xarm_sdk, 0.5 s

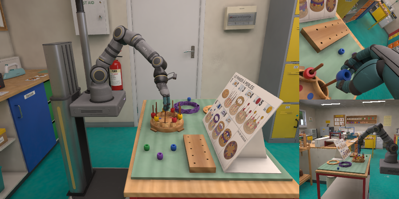R 448 -270 142, 0 0 -100, 14 -99 0, 17, tips 13 22 104, 20 52 106, 5 52 105. Base. Camera 438 -1157 495, -7 94 -33, 100 6 -3
arm.set_servo_cartesian([448.5, -270.4, 141.8, 179.9, 0.3, 8.2])
arm.set_gripper_position(184)
arm.move_thumb(12.6, 21.6, 104.5)
arm.move_index(20.4, 51.7, 105.9)
arm.move_middle(4.9, 51.6, 104.9)
base.move(0.0, 0.0, 0.0)

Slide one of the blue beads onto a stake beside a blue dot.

arm.set_servo_cartesian([443.9, -264.1, 82.6, 179.9, 0.2, 8.2])
arm.set_gripper_position(28)
arm.move_thumb(13.7, 30.5, 102.5)
arm.move_index(19.1, 45.1, 103.8)
arm.move_middle(4.9, 48.9, 103.9)
base.move(0.1, 0.2, 0.0)
